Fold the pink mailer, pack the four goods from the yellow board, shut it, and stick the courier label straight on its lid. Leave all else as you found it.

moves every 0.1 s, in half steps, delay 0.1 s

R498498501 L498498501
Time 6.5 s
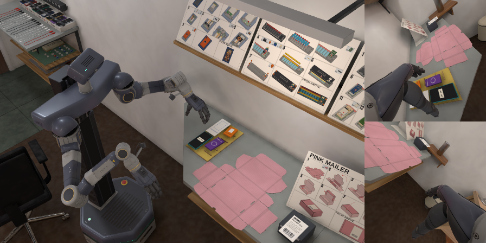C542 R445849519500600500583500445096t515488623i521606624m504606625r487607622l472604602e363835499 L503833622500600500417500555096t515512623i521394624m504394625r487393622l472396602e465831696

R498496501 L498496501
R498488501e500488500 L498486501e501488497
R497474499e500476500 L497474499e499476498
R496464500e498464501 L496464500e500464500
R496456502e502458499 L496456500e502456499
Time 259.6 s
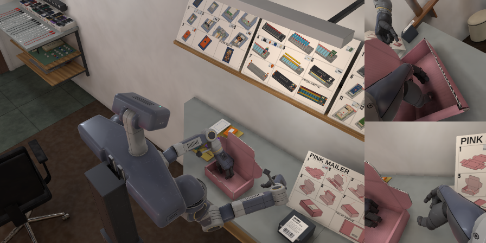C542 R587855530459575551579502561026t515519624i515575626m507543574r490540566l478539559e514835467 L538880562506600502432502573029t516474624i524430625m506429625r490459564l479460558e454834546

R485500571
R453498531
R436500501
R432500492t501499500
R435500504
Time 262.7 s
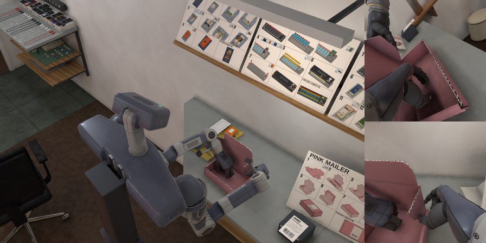C542 R569855542460576550579501561024t516520624i515575625m506543571r490540562l479539556e505838464 L538880562505600504432501573030t516476624i523431625m506431625r490459561l479459555e454834546

R515494409t499502500i499499500m500501503r500500502 Li500499500r500500501l500501501
R510496436i500495500r500500502l500500502 Lt499499500
R503498479i500494500r500500502 Lr500501502l500501502
Rm500500501 Lt500496500i500500501m500501500l500500501
Rr500501501l500501501 Lt500494500r500500499l500500499
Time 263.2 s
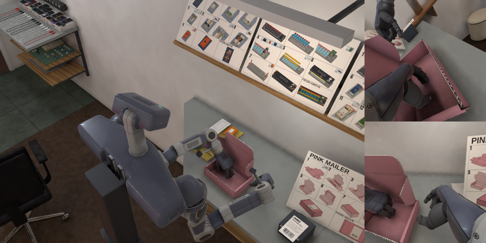C542 R571854529460576551579501561021t515522624i515573625m506543574r490540565l479538559e504840459 L538880562505600504432501573031t516477624i523432625m506430625r490459562l479460556e454834546

R497502499497498499500 Lt500492499i500501500m500502499r500500497l501499498
R470504483488492492500 L494520496t500493500l501499498
R439506469478486486500 L495516498t500495500i500499500m500500499r500499498l500499498
R424508465474484481500 L495512498t500497500m500499500l500500499
R420508471471482480500t500503500i500497500 L496500495t499499500m500498501r500500501l500500501
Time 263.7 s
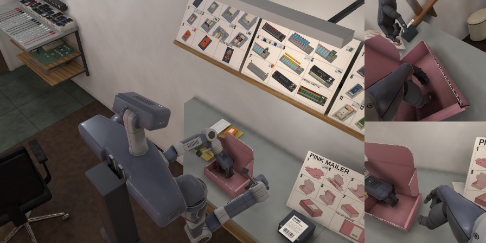C542 R560855522464586536574503568021t515522624i515573625m506543574r490540566l478539559e498842452 L537880563505600503432501573028t516475624i523432625m506432624r490459559l478459554e454834546

R420508499467478480500t500504500i500496500 L496454495r500500502
R424510531464476479500t500503500 L496406500497496499500i500499500r500500503l500501502
R433508560466478478500t501509498i501491498m500500499r500500499l500500499 L481404516487478500500t500503500i501498500m500498500r500501505l500501504
R445506576468482479500t500501500i500498500m500501500r500499500l501500500e512490559 L465436525477460502500r500501505
R467504553481488487500t500506499i500495499m500500499r500500499 L471470518483470501500r500501503l501501503
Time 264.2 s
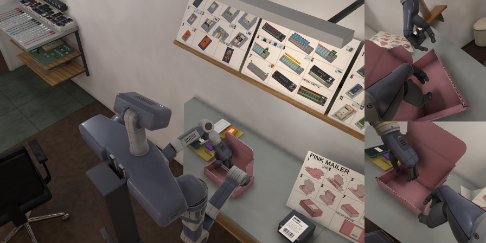C542 R542858531479598500561513578010t516529623i516565624m506543574r490540565l479539559e497841455 L533862565505600495421507561032t515477624i524430625m506429625r490460565l478461558e452835546

Rt499496501i499504501m500500501r500500501l500500501 L489492505494490501500
Rt500504499i500496499m499500500r500501500l500499500 L499500498498498501500r500500501
R502500495t500497501i500502501m500500501r500500501
hold
hold
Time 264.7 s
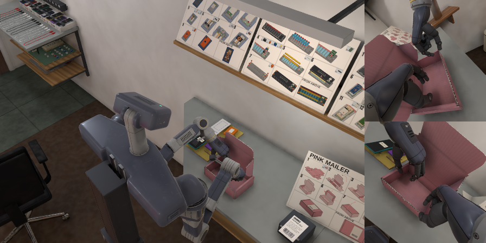C542 R541858533481598497559514579012t515528624i516567625m506543574r490540566l479539559e497841457 L532861565505600492418509557033t515477624i524429625m506429625r491460566l479461559e451835545

R497494499501500497500l500501500 L500494500
R497492503500500496500 L500490500499498498500
R486502535490494492500 L482488513487478500500
R476520571481488487500 L460488527475454503500
R494544587483490488500 L449488537469442504500
